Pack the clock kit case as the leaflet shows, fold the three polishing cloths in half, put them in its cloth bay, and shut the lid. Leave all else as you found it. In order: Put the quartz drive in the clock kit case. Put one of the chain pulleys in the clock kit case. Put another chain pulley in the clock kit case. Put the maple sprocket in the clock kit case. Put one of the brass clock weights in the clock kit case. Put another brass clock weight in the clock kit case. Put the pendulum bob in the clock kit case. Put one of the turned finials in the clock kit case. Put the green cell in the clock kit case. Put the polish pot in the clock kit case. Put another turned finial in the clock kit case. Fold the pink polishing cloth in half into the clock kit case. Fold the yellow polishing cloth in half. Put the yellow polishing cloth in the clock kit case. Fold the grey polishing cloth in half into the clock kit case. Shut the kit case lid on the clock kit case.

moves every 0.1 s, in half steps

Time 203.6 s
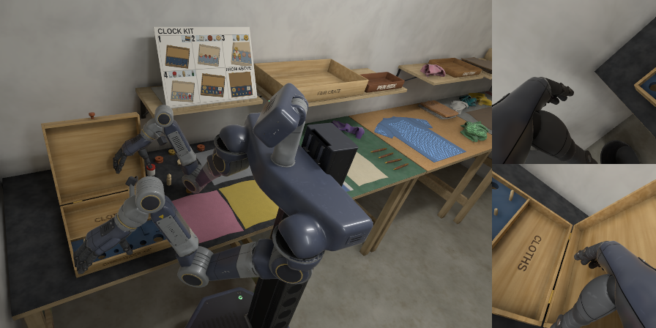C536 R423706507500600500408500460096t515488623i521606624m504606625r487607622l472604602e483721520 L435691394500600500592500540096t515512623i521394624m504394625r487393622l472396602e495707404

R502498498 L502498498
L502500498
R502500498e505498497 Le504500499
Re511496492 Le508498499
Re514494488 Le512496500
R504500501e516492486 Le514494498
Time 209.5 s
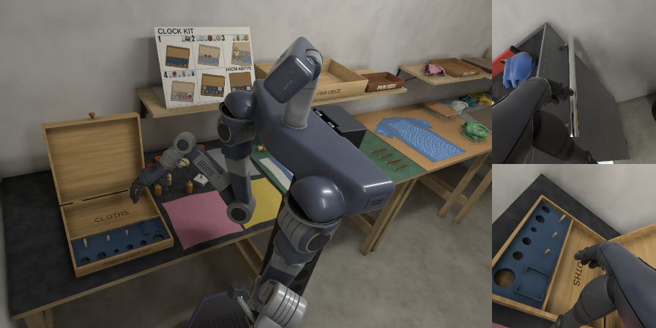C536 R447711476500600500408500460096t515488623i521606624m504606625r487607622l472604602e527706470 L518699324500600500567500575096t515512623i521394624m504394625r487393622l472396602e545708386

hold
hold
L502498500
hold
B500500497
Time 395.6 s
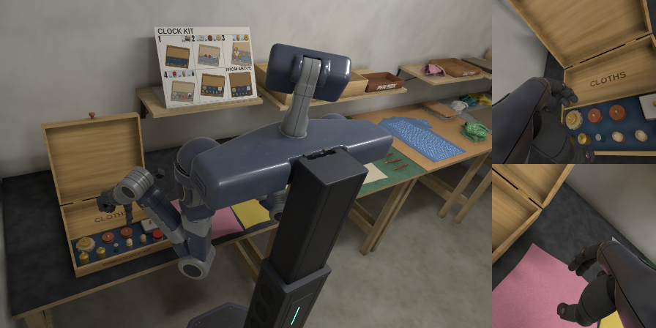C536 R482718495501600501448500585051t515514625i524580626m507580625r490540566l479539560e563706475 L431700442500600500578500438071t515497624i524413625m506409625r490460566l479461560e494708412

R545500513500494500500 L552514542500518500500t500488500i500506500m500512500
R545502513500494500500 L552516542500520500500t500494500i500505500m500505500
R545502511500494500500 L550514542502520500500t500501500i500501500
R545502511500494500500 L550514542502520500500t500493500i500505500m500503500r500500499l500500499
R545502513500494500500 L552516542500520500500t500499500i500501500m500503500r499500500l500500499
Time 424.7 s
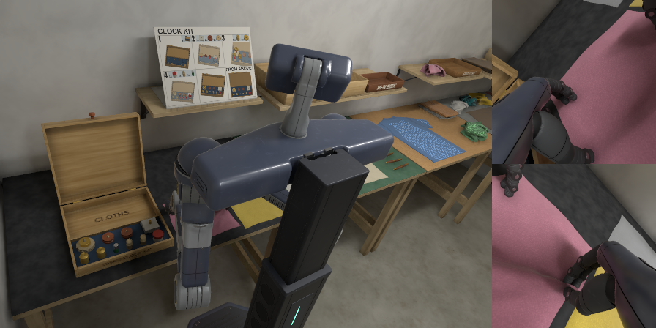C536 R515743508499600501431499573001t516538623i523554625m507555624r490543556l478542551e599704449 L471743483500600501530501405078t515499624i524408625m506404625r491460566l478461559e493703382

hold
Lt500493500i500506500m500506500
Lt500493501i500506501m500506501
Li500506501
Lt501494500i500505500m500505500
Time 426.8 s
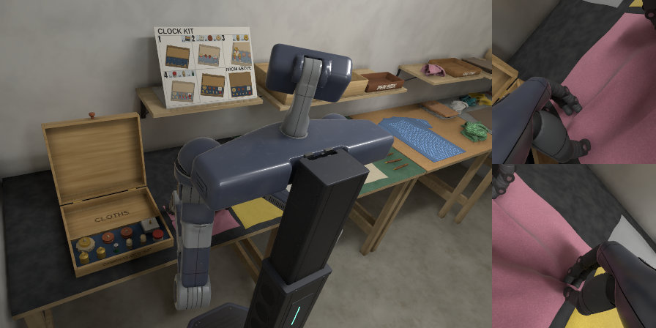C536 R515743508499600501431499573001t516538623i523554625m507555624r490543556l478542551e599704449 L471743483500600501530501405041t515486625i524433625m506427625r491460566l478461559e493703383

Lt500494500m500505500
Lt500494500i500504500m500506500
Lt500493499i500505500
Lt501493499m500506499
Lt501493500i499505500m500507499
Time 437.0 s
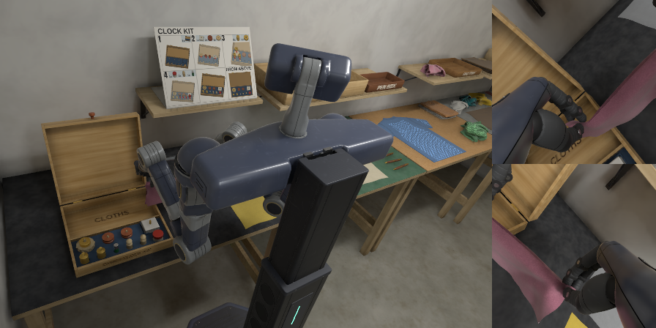C536 R487699511500600500428500569000t516537624i524552625m506553625r490543556l478542551e559703481 L443704486500600500535500406003t514462623i525450625m506439624r490457556l478458551e489707424

R456496471500496500500 L456498471500496500500
R456498471 L456500469
R456498469500498500500 L454500469500496500500
R456498469500496500500 L454500469
R456498471 L456500469500496502500
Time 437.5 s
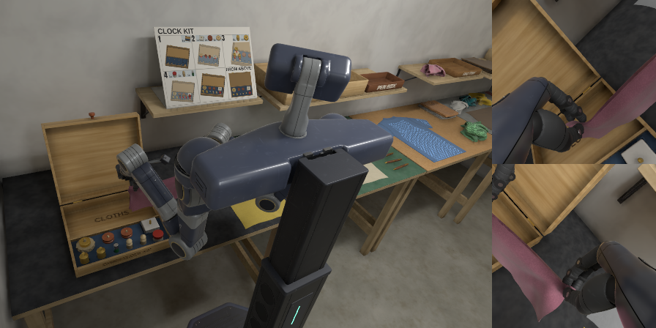C536 R474699503501600500426500567000t516537624i524552625m506553625r490543556l478542551e551700482 L431704478500600501538500408003t514462623i525450625m506439624r490457556l478458551e485706427

R456498471500496502500 L456498471e484494522
R456498469 L456498471500498500500
R458498469500496502500 L458500471500496500500
R458500471 L456500469
R456500471500498500500 L456500469500498502500
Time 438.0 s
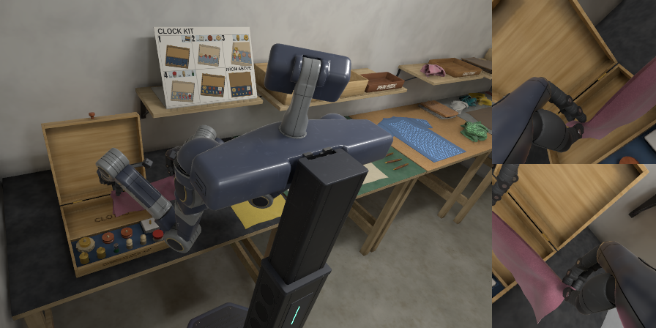C536 R462699495500600500424500565000t516537624i524552625m506553625r490543556l478542551e543696482 L418704470500600501541500409003t514462623i525450625m506439624r490457556l478458551e480705432

R456498469500496500500 L456498469500496502500
R456498469 L456498471
R458498471 L458500471500496500500
R458498471500496502500 L458500471
R458502469 L458504469500498500500
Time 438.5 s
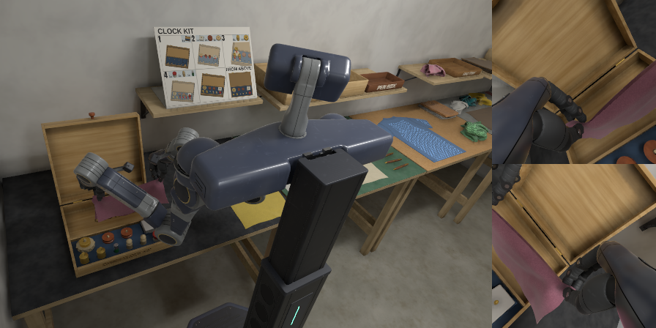C536 R449698487500600500422500563000t516537624i524552625m506553625r490543556l478542551e534691480 L405704462500600501544501410003t514462623i525450625m506439624r490457556l478458551e472702435

R459506467 L460508468500496502500i497507498
R463512466500496500500 L462514468500496502500
R466518468 L466520470
R477524476 L477526480t502493498i498507497
R488528484 L490528488m500501500
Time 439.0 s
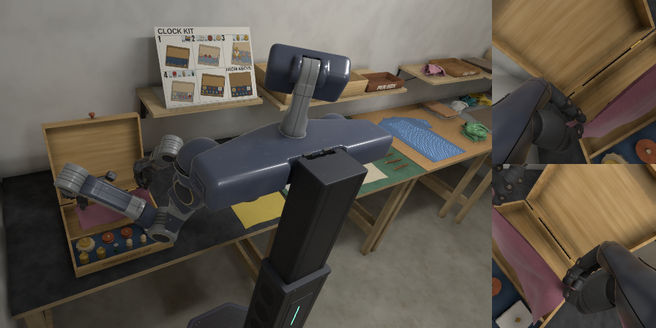C536 R439702479501600500421501561000t516537624i524552625m506553625r490543556l478542551e529687477 L395709454500600501546501411003t514463623i524451625m506439624r490457556l478458551e467700434

R499526492 L499524494i498507497
R505518495 L503516496
R505508497 L504508499
R502502498 L504502499500498500500
hold
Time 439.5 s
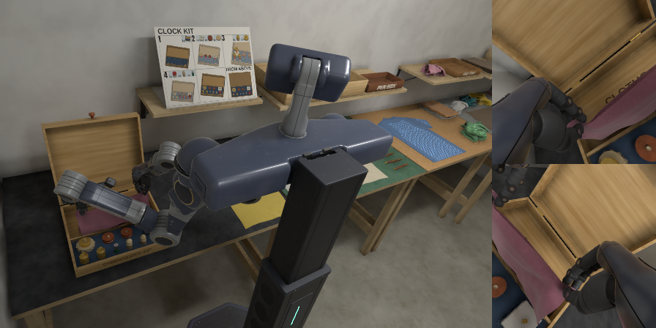C536 R438707478500600500421500561000t516537624i524552625m506553625r490543556l478542551e530688476 L395714453500600501546500411002t514462623i525451625m506440624r490457556l478458551e469702433

hold
hold
hold
R504498501
R506498501 L504496501
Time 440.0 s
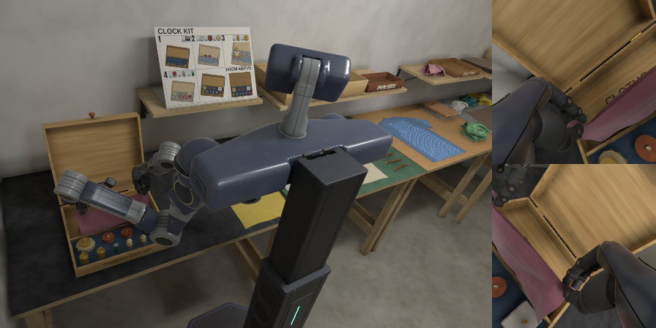C536 R438707478500600500421500561000t516537624i524552625m506553625r490543556l478542551e530688476 L395714453500600501546500411002t514462623i525451625m506440624r490457556l478458551e469702433

hold
hold
hold
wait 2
R502504500 L502504500
R500510502 L500510502
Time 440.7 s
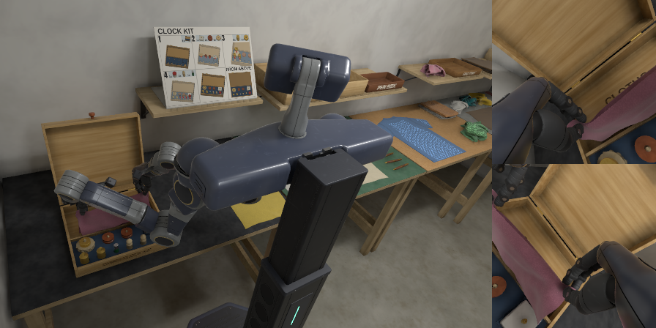C536 R438708478500600500421500561000t516537624i524552625m506553625r490543556l478542551e530688476 L395714454500600501546500411002t514462623i525451625m506440624r490457556l478458551e469702433

R499518508 L500516502
R496522512 L499520504
R493520517502500502500 L499522508
R491516521 L496518514
R490514523501500504500 L493516517
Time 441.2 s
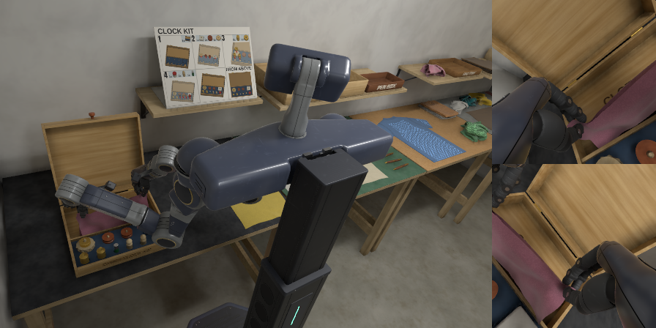C536 R436713482499600501421499561000t516537624i524552625m506553625r490543556l478542551e531689477 L394720456500600500546500411002t514462623i525451625m506440624r490457556l478458551e471703432

R488514524503500505500 L491514519502500502500
R488514524503500505500 L491512519
R488514522503500505500 L491510519502500502500
R490514523503500505500 L491512519
R491516521503500505500 L491512519502500502500
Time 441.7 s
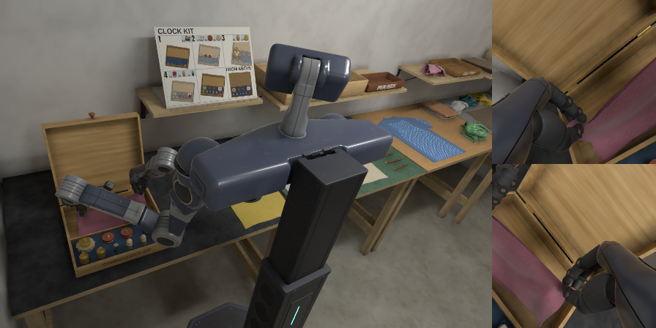C536 R432717489496600503421495561000t516537624i524552625m506553625r490543556l478542551e531689479 L391724462499600502546502411002t514462623i525451625m506440624r490457556l478458551e470702433

R491518521503500507500 L491512519504500503500e498494512
R491520521505500507500 L491512519
R493520519505500505500 L491514517504500503500
R493520519503500505500 L491514517
R493520519503500507500 L491514517504500503500
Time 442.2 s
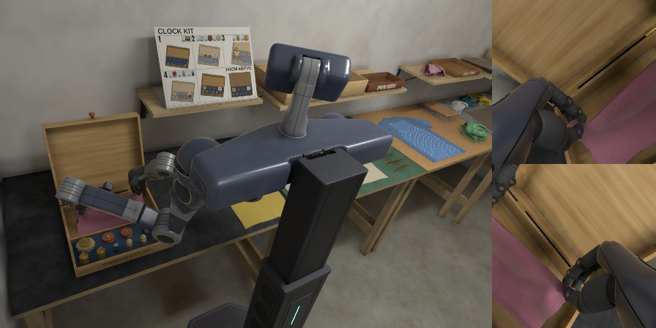C536 R429723495491599507421489561000t516537624i524552625m506553625r490543556l478542551e532689480 L387728467498600504546505411002t514462623i525451625m506440624r490457556l478458551e470701435

R493522517503500507500 L493514517
R494524515503500505500 L494516515504500503500
R494524515505500505500 L494516515
R494524515505500507500 L494518513504500501500
R496526514503500507500 L494518513504500503500
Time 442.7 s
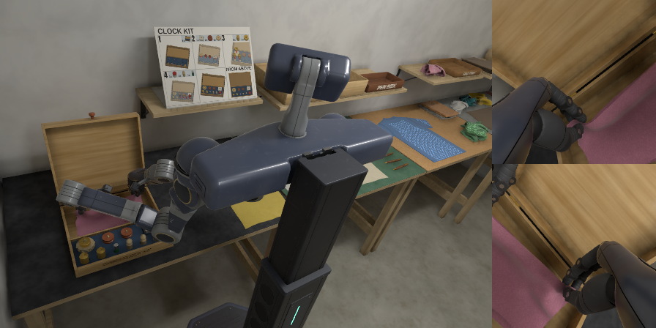C536 R426730499486598510422483560000t516537624i524552625m506553625r490543556l478542551e533689480 L385733471497600508546508412002t514462623i525451625m506440624r490457556l478458551e470701435

R496526512503500505500 L494520511
R496526510503500505500 L496522510502500502500
R499524506503500505500 L497518508
R501520504503500505500 L499516506502500500500
R501514504 L499510504
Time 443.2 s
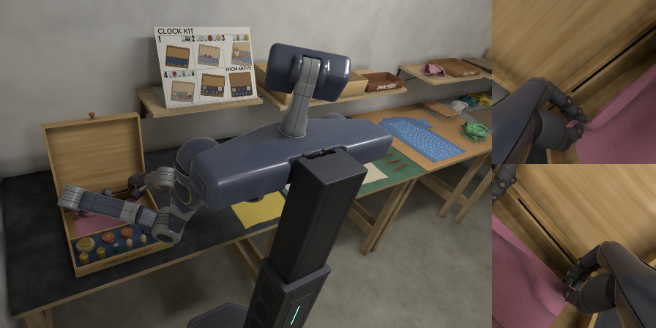C536 R425737502483598513423478559000t516537624i524552625m506553625r490543556l478542551e534690480 L383739474496599509546510412002t514462623i525451625m506440624r490457556l478458551e470701435

R502510502 L500506502502500502500
R502504502 L502502500
R502500500
hold
Rt500508498i499495498m500496498
Rt500505499i499497499m500498499
Rt499504499r500499502l501499502
hold
Rr500499503l501499502
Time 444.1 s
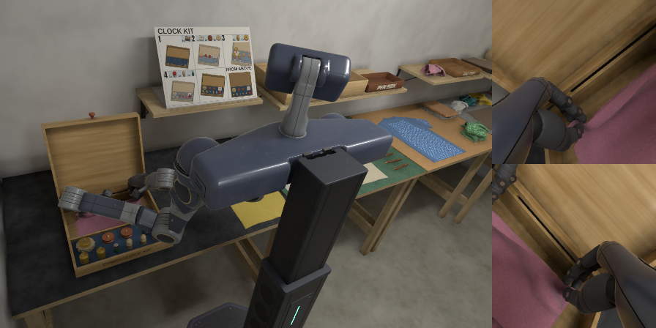C536 R424738502483598513423478560001t516537624i524552626m506553625r490542557l479541552e533690480 L383739474495599510546511412002t514462623i525451625m506440624r490457556l478458551e470701435

Li497506498
Rt500501500i500501500m500502500r500499503l500500502 Lt502500500i499498500m500497501r500501502l501501502
Rt499496500i500507500m500507500r500499505 Lt501509501i500486501m500492501r500502506l501503504
Rt499494500i500511500m500510500r500500504l501498505 Lt501515501i500480500m500490501r500502509l500502505
Rt499494500m500511501r500501503l501498505 Li501482500l500501504
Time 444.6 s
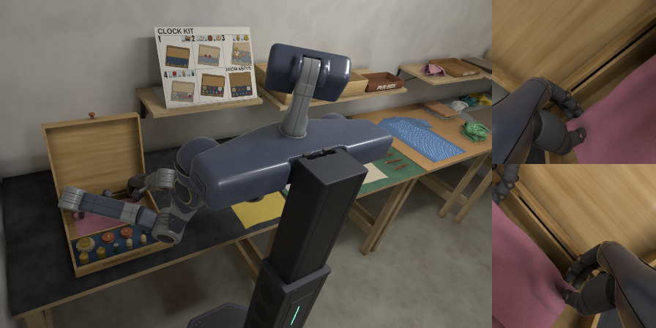C536 R425738502483598513423478559010t515533624i524560625m506555623r490541563l479540557e533690480 L383739474495599510546511412022t515472624i524437626m506434624r490459563l478461555e470701435

Rm500512502r500500502 Li500488499m500494501
Rm500511502l500500502 Lr500500502l501500502
R501502504m500511503r500499501 Lm500495501
R502502502500500500500r500499501 Lm500494502l500500502
R502498502m500509503 L499494504l500500502
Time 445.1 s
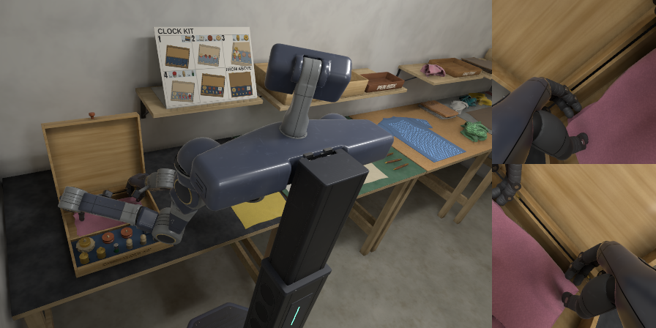C536 R425738502482597514423477559017t515530624i524563626m506562624r490540565l479539560e533690480 L383739474495599510546511412032t515477624i524429625m506432625r490459566l479461558e470701435

R502492502 L497486506m500493502
R502484502498500498500m500508503 L496476510
R504474501497500495500 L496468512
R505464497495500495500m500503502 L499464508496500497500m500498500
R505458495495500495500m500498500 L499458504496500497500m500502499
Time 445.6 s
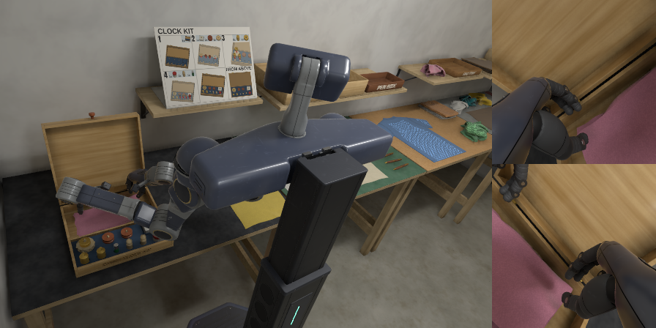C536 R425732501485598511422481560021t515530624i524563626m506570627r490540566l479539560e533689481 L382732476496600508546509412035t515477624i524429625m506426626r490459566l479461559e468700437

R507458491495500493500m500494498 L504458501496500497500m500503499
R509462491495500493500m500494498 L506464499m500503499
R507478493 L506480499498500500500
Lm500501500
Rm500499500
hold
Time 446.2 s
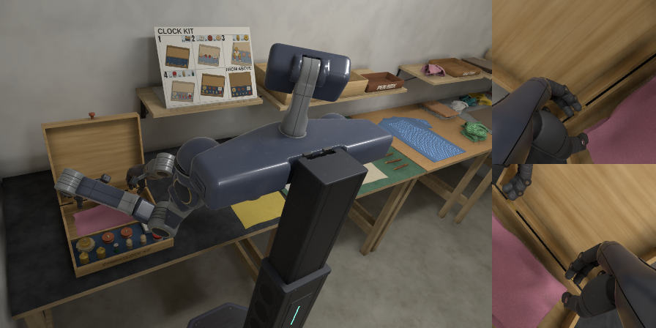C536 R426726500489599509421486560018t515530624i524563626m506564625r490540566l479539560e532688481 L383727476497600507546507412033t515477624i524429625m506429625r490459566l479461559e466699438

R506496499t500494500i500506500m500506500 L507494497t500507500i500493500m500493500
R519488493498500498500t500486500i500514500m500515500 L517486493498502500500t500515500i500485500m500485500
R536478489495502495500t500478500i500522500m500522500 L534478487496502497500t500523500i500478500m500478500
R554472488493504493500t500474500i500526500m500526500 L555470486496502497500t501523501i500475500m500475500
R572472493493504491500t501476500i500527499m500526499 L572470491496502497500t501520500i500479499m500478500
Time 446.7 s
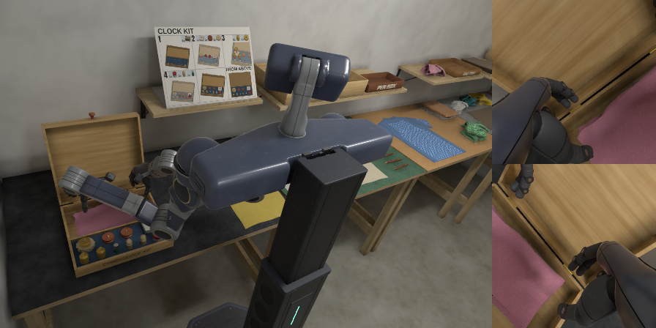C536 R433722498492600506422490562060t515510625i524585626m506585626r490540566l479539560e535691481 L389722474498600505545505411077t515499625i524406626m506407626r490459566l479461559e470700437

R582480507495504493500t501480499i500518499m500521499 L582478505496502497500t500513498
R588490520497504495500t500486498 L586488517
R589496526499504496500i500505499m500506500 L589494526498502500500
R587496528499504496500 L589496528498504498500
R587498528498504498500 L587496528498502498500t500501500
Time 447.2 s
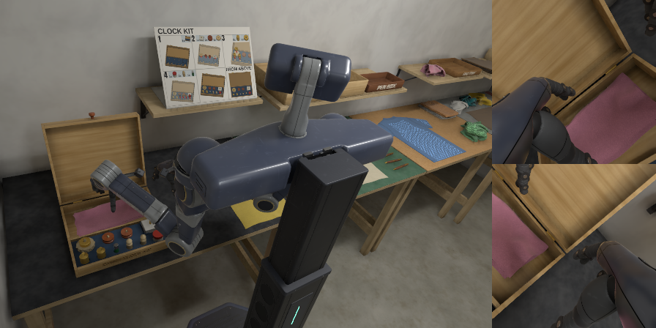C536 R456719503496600503424495565096t515488623i524606624m506607625r490540566l479539560e550700480 L412719478499600502543503410096t515512623i524396625m506394626r490459566l479461559e483706428

R589498528498504498500 L587496526
R589498528497504495500 L587494526498502500500
R587496528497506495500 L587494528
R587496528 L587496528498502498500
R587498528498504498500 L587496526
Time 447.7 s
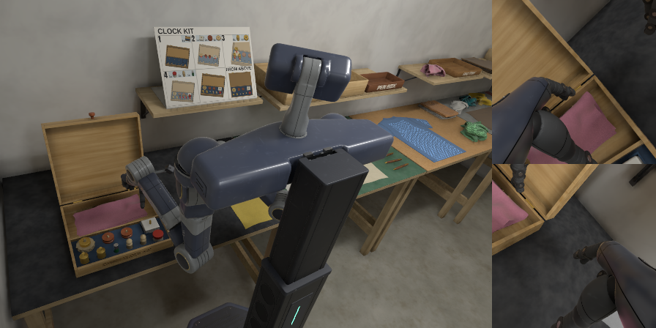C536 R480718510498600501427498568096t515488623i524606624m506607625r490540566l479539560e566706476 L436718486499600501542501409096t515512623i524396625m506394626r490459566l479461559e491708416

R587498528498504498500 L587498526498502498500
R587500526498504498500 L589500526
R587504526500506498500 L587504526500502500500
R587508524500506498500 L587506526500504500500
R587508526 L587506526
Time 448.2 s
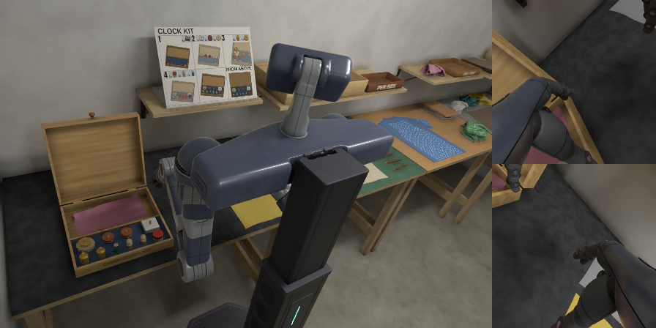C536 R503719518500600500430500571096t515488623i524606624m506607625r490540566l479539560e580708467 L459719493500600500540500409096t515512623i524396625m506394626r490459566l479461559e493708407

R587508526500504500500 L587508526500502500500
R587510524500506500500 L587510526500504500500
R585510523500506500500 L585510525
R585510523 L585508525
R587508524500504500500 L587508526502504500500
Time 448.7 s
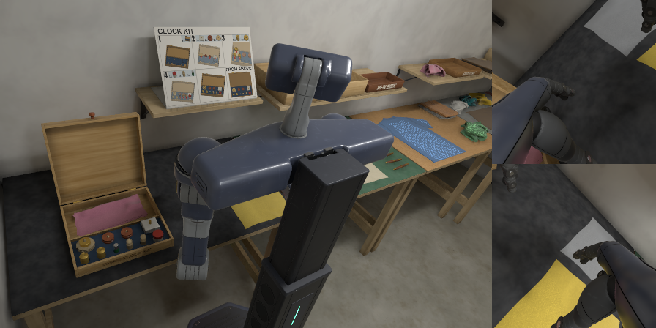C536 R527722525499600500433499574096t515488623i524606624m506607625r490540566l479539560e589707454 L483721500500600500539500408096t515512623i524396625m506394626r490459566l479461559e491708408

R587508524500506498500 L587510524
R585508523 L585510523500502498500
R585510523500504500500 L585508525500502498500
R585512523500506500500 L585508525500504500500
R585514525500506500500 L583514525
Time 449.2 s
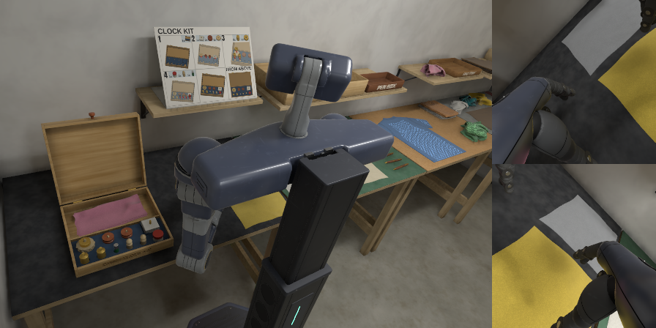C536 R550725531499600500436500577096t515488623i524606624m506607625r490540566l479539560e589706446 L506724507500600501536501407096t515512623i524396625m506394626r490459566l479461559e492708416

R583522525 L581522525500502500500e521496534
R577534524 L577534524
R566544520 L568544521
R548548516 L546548515
R529546509 L529546509
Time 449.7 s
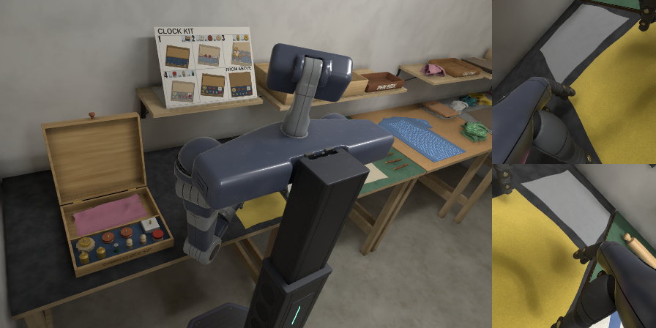C536 R570735538499600500437500578096t515488623i524606624m506607625r490540566l479539560e585706447 L525734514499600500535500406096t515512623i524396625m506394626r490459566l479461559e497707424

R512538502502502498500 L514540502
R504528499 L502528498
R501514496
L498502498
R498498498
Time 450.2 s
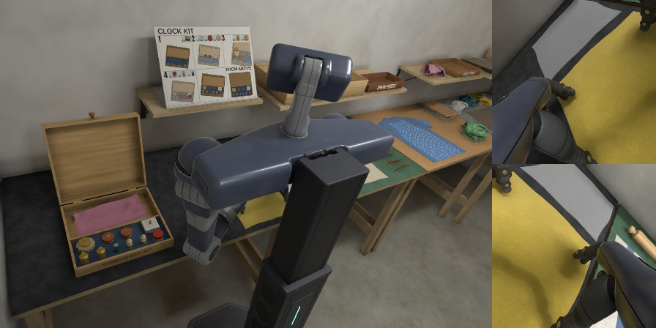C536 R571741538500600500438499578096t515488623i524606624m506607625r490540566l479539560e585706445 L527740514500600500535501406096t515512623i524396625m506394626r490459566l479461559e496707423

hold
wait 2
R496498497 L497500495
hold
L496500497
hold
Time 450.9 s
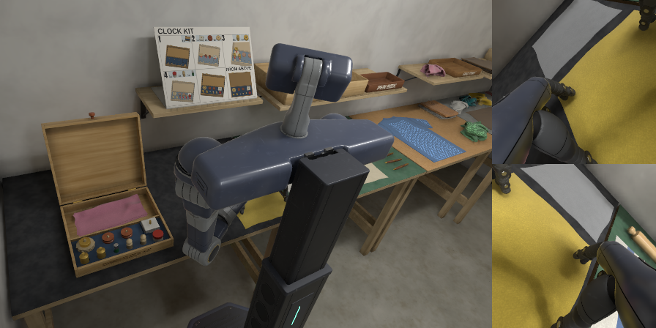C536 R571741538500600501438499578096t515488623i524606624m506607625r490540566l479539560e586706445 L526741514500600500535501406096t515512623i524396625m506394626r490459566l479461559e496707423

hold
R499506496 L500506498
R499512496 L500512498502500500500
R500514498 L500514498
R500510498502500502500 L500510498
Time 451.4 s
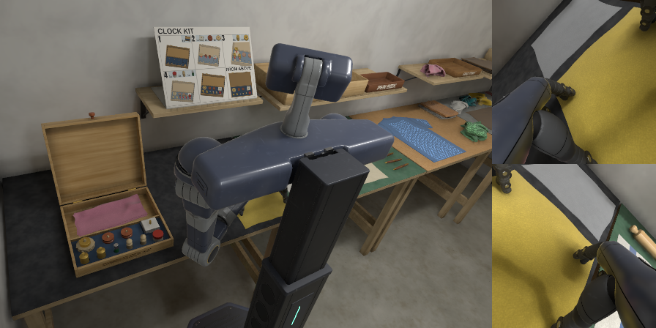C536 R571743538500600500438500578096t515488623i524606624m506607625r490540566l479539560e586705444 L526743514499600501535501406096t515512623i524396625m506394626r490459566l479461559e496707422

R500504498 L500506498
R500502498
hold
Rt501500500
Rt501509502i500496501m500495500 Lt500496501i500504500m500504499
Rt501510501i500495501 Li500505501m500505500
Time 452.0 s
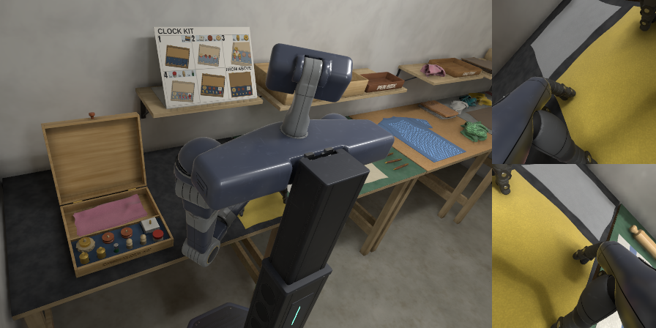C536 R571744538499600501438498578096t515490623i524604625m506606625r490540566l479539560e586705444 L527744514499600502535502406096t515512623i524399626m506395625r490459566l479461559e496707422

Ri500494501m500494500 Li500503500
Rt500509501i500494500m500494500 Lt500491501i500500499m500506500
Rt500509501i500495500m500494501 Lm500505500
R498502498500500500500t500503501i500495500m500493501 Lt500492501i500498499m500505500
Ri500495500 Lt500493500i500494498m500506500
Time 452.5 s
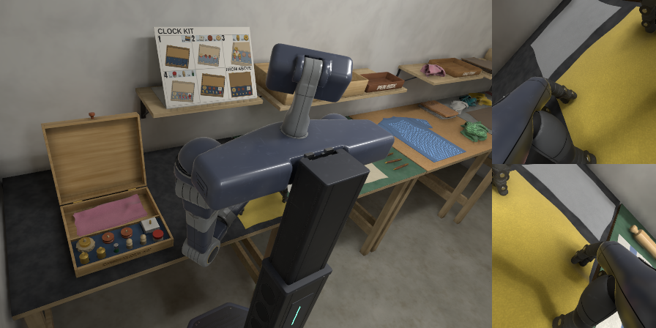C536 R571743538499600501438499578087t514496624i524595625m506601625r490540566l479539560e586705444 L527743514499600502535502406088t515505624i524402627m506402625r490459566l479461559e496707422

Ri500495500 Lt500493500
R500504498i500495500m500495500 Lt500493500m500506500
Rt501502500i500495500m500495500 Lt500492500m500506500
Ri500495500m500495500 Lt500492501
Ri500495500m500494500 Lt500492501m500505501
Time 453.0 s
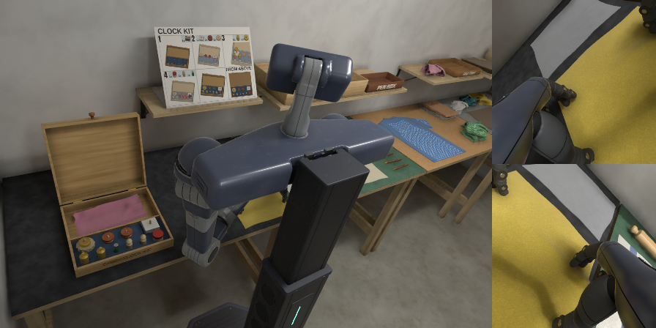C536 R571744538499600501438499578083t514495624i524587625m506598625r490540566l479539560e586705444 L527743514500600501535501406079t515498624i523401626m506408625r490459566l479461559e496707422

Ri500495500 Lt500492501m500505501
Rt501502501i500495500 Lt500494500m500505500
Ri500495500m500494501
Ri500495500 Lt500495500m500505500
Ri500495500m500494500 Lt500494500m500505500
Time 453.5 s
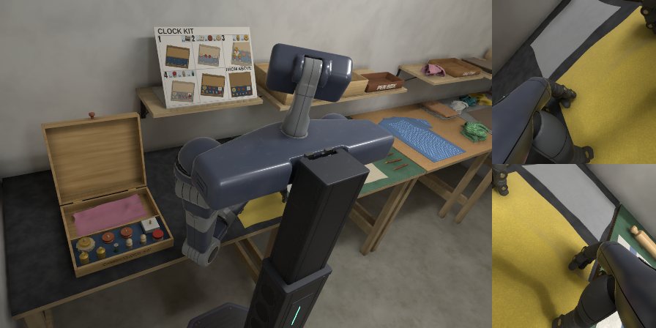C536 R571743538499600501438498578078t514495624i524581625m506595625r490540566l479539560e586705444 L527743514500600501535501406074t515496624i523401626m506412625r490459566l479461559e496707422

Ri500495500m500495500
Rt501501500i500495500 Lm500505500
Ri500495500m500495500 Lt500494500m500505500
Ri500495500 Lm500505500
Ri500495500 Lm500505500
Ri500494500m500495500 Lt500494500m500505500
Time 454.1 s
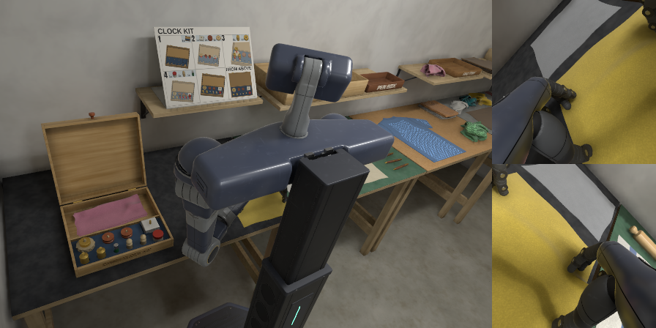C536 R570743538499600501438498578074t514494624i524576626m507590625r490540566l479539560e586705444 L527743514499600501535501406070t514493624i523401626m506415625r490459566l479461559e496707422

Rm500495500 Lm500505500
Ri499499499m500495500 Lm500505500
Rm500495500 Lt501494501m500505500
Rm500495500 Lm500505500
Lt501500500m500505500
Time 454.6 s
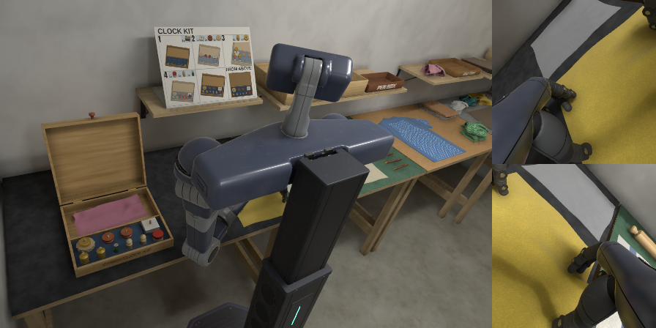C536 R571743538499600501438498578071t514495624i523575625m507585625r490540566l479539560e586705444 L527743514500600501535501406066t514491625i523401626m506420625r490459566l479461559e496707422

Ri500501500 Lt501501500m500505500
Rm500499500 Lm500505500
Rt501507501i500499500m500498500 Lm500505500
Rt501512502i500496500m499496500r500500498l500500498 Lm500506500
Rt501515502i500495500m499494500r500500497l501500497 Lt500501500
